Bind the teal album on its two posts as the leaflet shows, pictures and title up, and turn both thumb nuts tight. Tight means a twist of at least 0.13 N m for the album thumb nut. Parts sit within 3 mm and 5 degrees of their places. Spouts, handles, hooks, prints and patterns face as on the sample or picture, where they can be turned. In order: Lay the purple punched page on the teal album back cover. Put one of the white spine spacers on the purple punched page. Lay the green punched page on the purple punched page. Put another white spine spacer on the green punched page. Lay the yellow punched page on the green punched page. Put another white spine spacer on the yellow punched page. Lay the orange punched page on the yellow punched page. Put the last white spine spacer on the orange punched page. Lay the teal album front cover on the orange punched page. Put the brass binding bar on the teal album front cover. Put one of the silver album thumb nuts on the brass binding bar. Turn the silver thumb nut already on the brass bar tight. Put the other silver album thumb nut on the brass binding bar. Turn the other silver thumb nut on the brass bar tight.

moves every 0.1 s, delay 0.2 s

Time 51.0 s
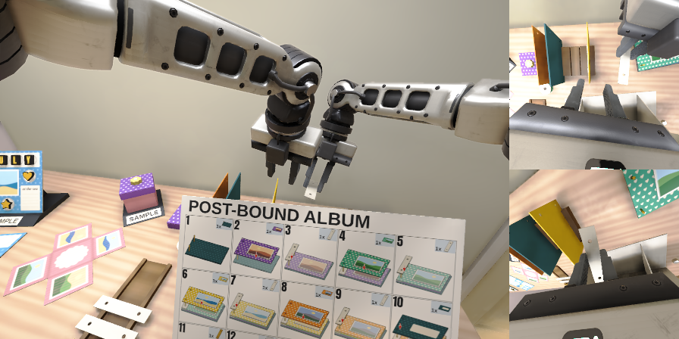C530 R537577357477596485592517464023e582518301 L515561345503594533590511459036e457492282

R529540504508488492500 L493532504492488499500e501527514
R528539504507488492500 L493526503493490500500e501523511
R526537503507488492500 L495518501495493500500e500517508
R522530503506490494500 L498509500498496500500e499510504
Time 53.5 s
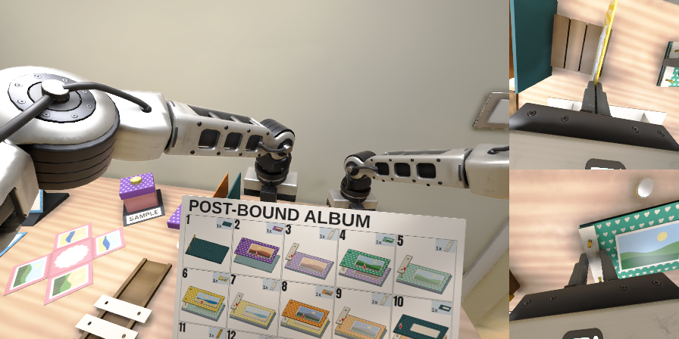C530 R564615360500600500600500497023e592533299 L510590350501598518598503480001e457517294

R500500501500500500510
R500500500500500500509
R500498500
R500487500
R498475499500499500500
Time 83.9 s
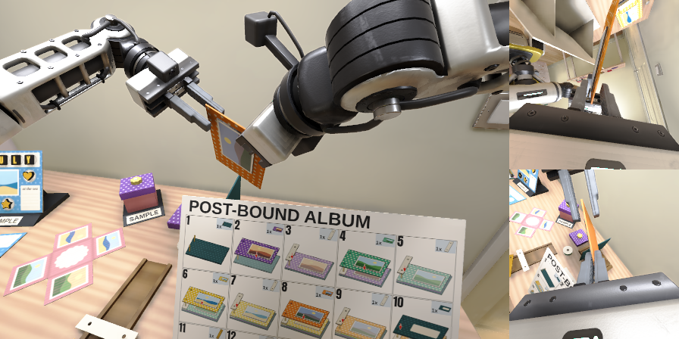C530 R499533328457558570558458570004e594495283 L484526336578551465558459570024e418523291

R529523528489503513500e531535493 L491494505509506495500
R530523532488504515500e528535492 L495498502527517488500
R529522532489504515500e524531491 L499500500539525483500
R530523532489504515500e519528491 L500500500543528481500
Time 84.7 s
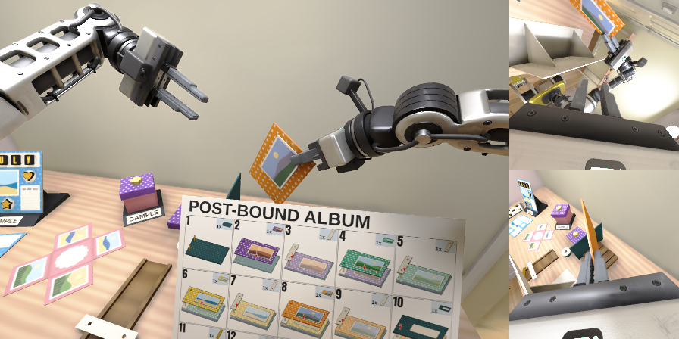C530 R523551348442557558572503570004e615519276 L478522338579551465554416499024e420522292

R529521532490504514500 L483524490513508496500
R529521532490504514500 L476533485513508497500
R530521527489503515500 L473539483514509498500e463524482
R530521518489503515500 L473541483514509498500
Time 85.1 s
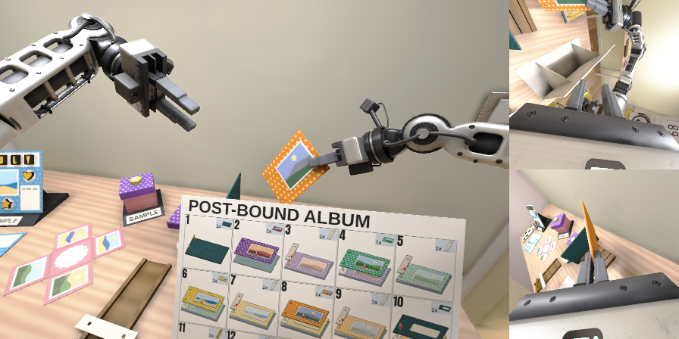C530 R536560362433552552572530563004e617528276 L474528336578552465535418456030e414528291

R531521507489504515500 L473540482514510497500
R533521495489504515500 L472540482515510497500
R534520488489504515500 L472540483515509498500
R534520485489504515500 L473539483514509498500
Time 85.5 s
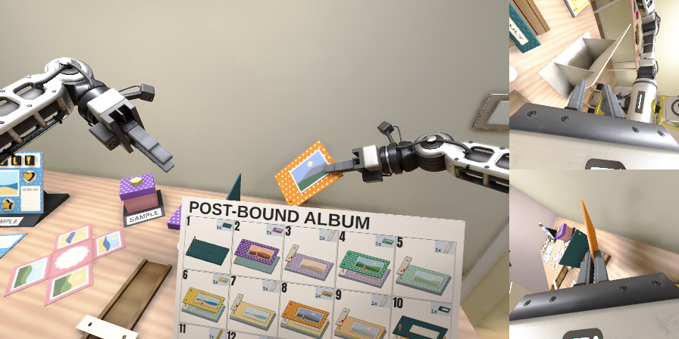C530 R549571370424545548565555552004e617539277 L463546328576556467524428435030e399540282

R534521485489504515500 L473540483514510497500
R534521485489503515500 L473540483515510497500
R534521485489503515500 L473540483515510498500
R534521485488504515500 L473540483515509498500
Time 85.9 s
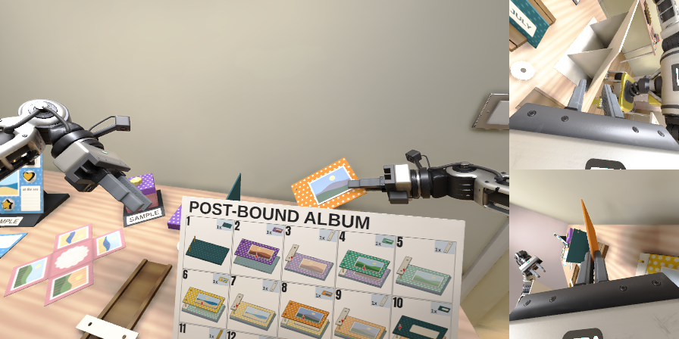C530 R564580365418534546553576537004e621545270 L451564321573561469511444418030e389549271

R535521486488504515500 L472540483514509497500
R535521486489503514500 L472539483515510497500
R534524486489503514500 L473540483515510498500
R533526487489504514500 L473540484515510498500
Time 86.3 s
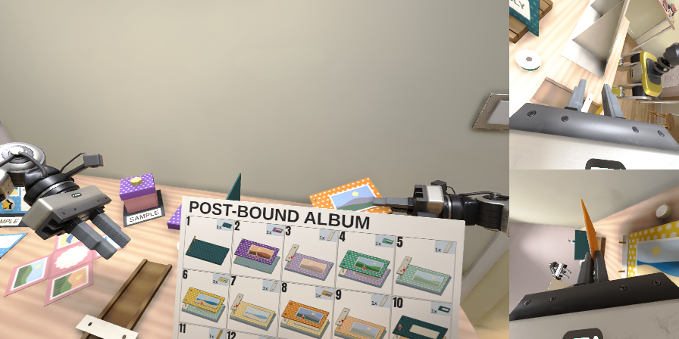C530 R580589358414523546535592520004e622550266 L439581313572564473498464407030e382554259

R528524489491503512500 L474539484514510497500
R520518492494502509500 L474537484514509497500
R511511496496501505500 L478532486512507498500e493497482
R504504498 L485522491509505499500e495496489
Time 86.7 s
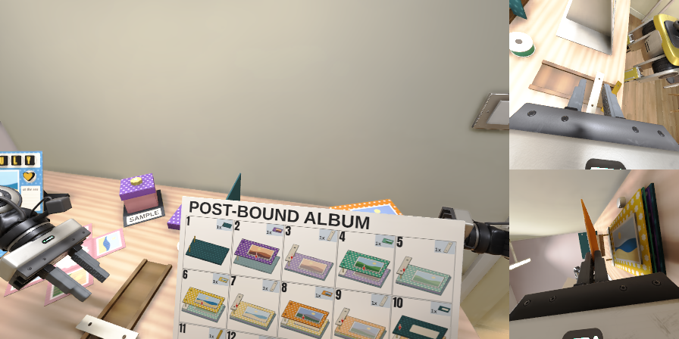C530 R594599353413512547516599504004e619557268 L427598306571567477482486403030e377557247

Re500497501 L492512496505503500500e498500495
L497505498
L500501499500501500500
hold
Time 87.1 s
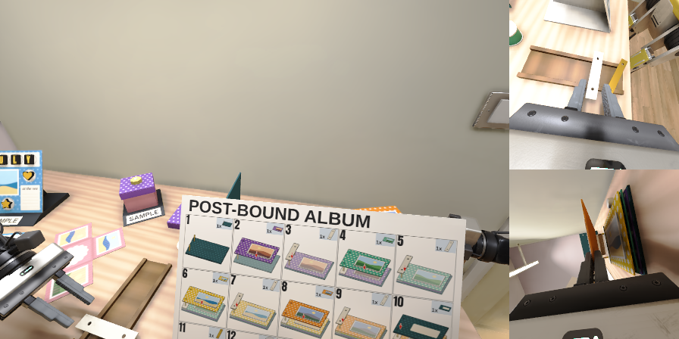C530 R597602351413510547511599500004e617559270 L420608302571568481474500403030e375556242

hold
R500503501 L500508500
R501506501 L500517500
R500507500 L500520500
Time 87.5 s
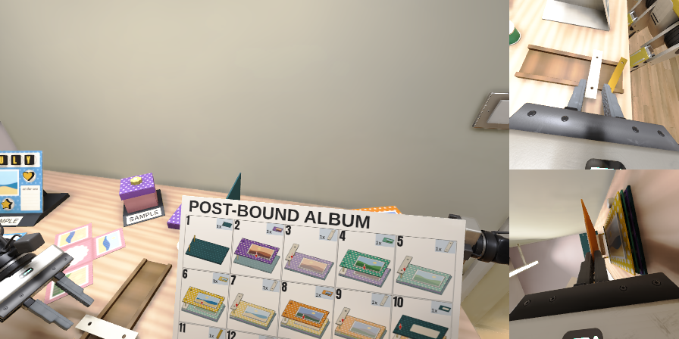C530 R597602351413510547512599500004e617559270 L420609301570568481474500404030e376556242

R499507500 L500516500
R500506500499500499500 L500509500
R500504501498500499500 L500503500500500500489
R500503501497500499500
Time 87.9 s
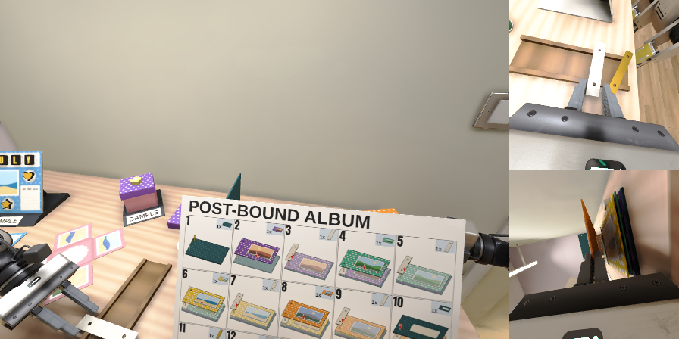C530 R597605351413510547512599500004e616561271 L420616301570568480473500404030e377559243

R500503501497500498500
R500502500
L500500500500500500496
hold
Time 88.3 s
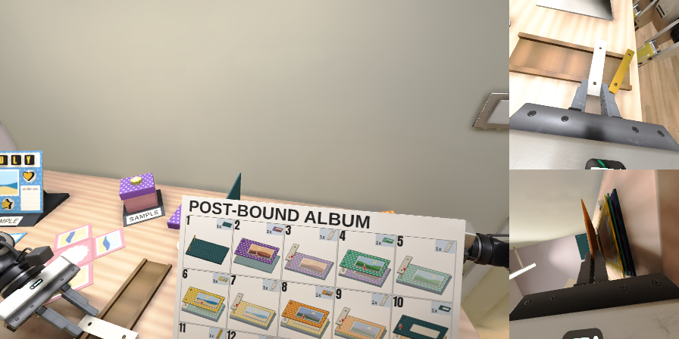C530 R597606352413514547514599496004e615561272 L420617301571568480473500404023e377560243

hold
R500500500500500500530
hold
hold
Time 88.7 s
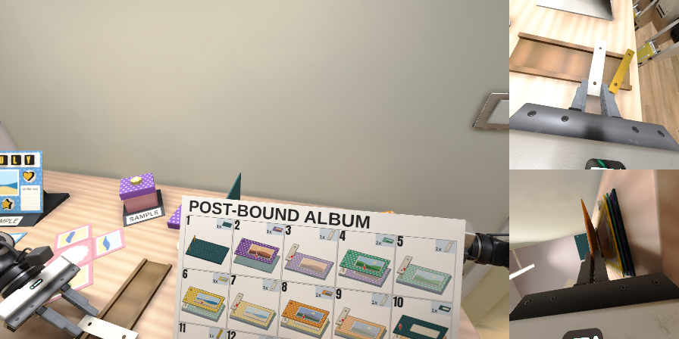C530 R597606352413515547514599496007e616561272 L420617301571568480473500404023e377560243

hold
R499500501498501497500 L500493501
R499500502494501490500 L501481501500499500500
R508500501491500484500 L505467502501498501500
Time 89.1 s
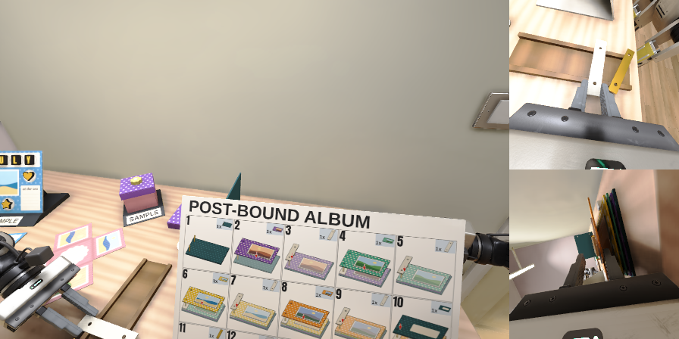C530 R597607352413515547515599495034e616561272 L420616301571568480473499404023e377560243

R524501501491500482500 L511456504501496501500
R525497501492500486500 L515450507500495502500
R507487501494500492500 L516449507500494502500
R484478501494499494500 L516450507500494502500
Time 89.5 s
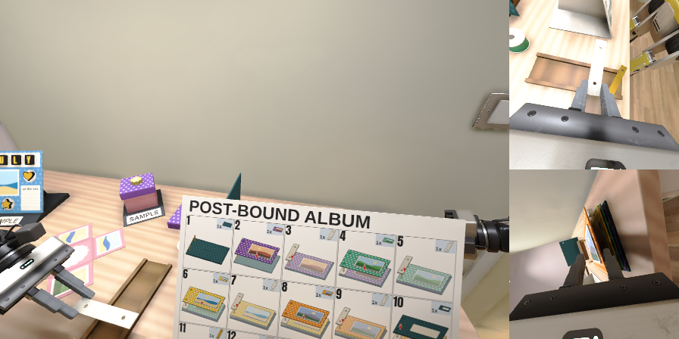C530 R603607352420540544536592484034e619553270 L423601303570570484478500402023e375555241

R467474501491498493500 L516450506500494501500
R459472502489498492500 L516450507500495501500
R457472503489498491500 L516449507500495502500
R458472503489498491500 L516449507500494502500
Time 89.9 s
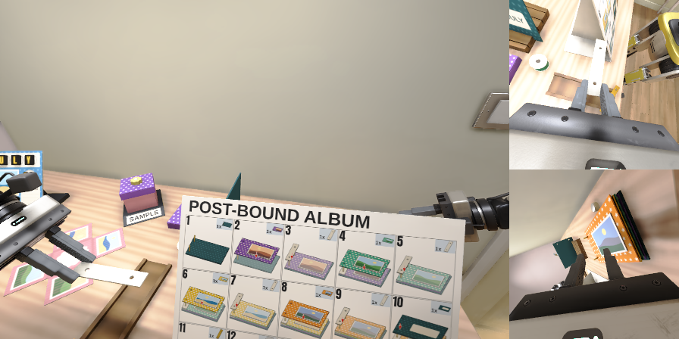C530 R594597353424553537546585474034e623545266 L430579306569572491487500401023e374550242

R458473502488498491500 L516450507501494502500e504488517
R458473501488498491503 L518452508501494502500e506486521
R458472502488498491500e486480523 L523454510500492502500e509485526
R459472502488498491500 L530464513500489503500
